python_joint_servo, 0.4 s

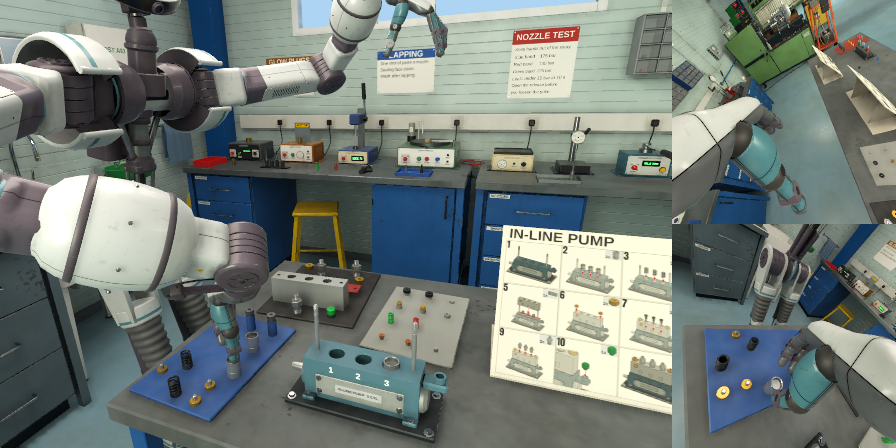R joints 86 65 -105 111 114 -69 -101, 427 -280 80, 0 -1 -100, -71 70 -1, 43, tips 21 27 153, 34 89 155, 9 90 154. L joints 107 61 -58 106 71 -106 51, 635 370 638, -1 0 -100, -96 -27 1, 119, tips 21 14 152, 30 -130 154, 6 -130 154. Torso joints 557. Base. Camera 873 -817 540, -36 88 -32, 93 37 -3
right.servo_j([1.503, 1.135, -1.836, 1.934, 1.981, -1.203, -1.758])
right.gripper.move(0.043)
right.move_thumb(0.021, 0.027, 0.153)
right.move_index(0.034, 0.089, 0.155)
right.move_middle(0.009, 0.090, 0.154)
left.servo_j([1.860, 1.063, -1.016, 1.850, 1.242, -1.845, 0.898])
left.gripper.move(0.119)
left.move_thumb(0.021, 0.014, 0.152)
left.move_index(0.030, -0.130, 0.154)
left.move_middle(0.006, -0.130, 0.154)
torso.move(0.557)
base.move(0.000, 0.000, 0.000)

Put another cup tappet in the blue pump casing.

right.servo_j([1.456, 1.112, -1.838, 1.898, 1.963, -1.171, -1.783])
right.gripper.move(0.028)
right.move_thumb(0.021, 0.032, 0.153)
right.move_index(0.034, 0.080, 0.155)
right.move_middle(0.010, 0.081, 0.154)
left.servo_j([1.861, 1.063, -1.015, 1.851, 1.243, -1.845, 0.898])
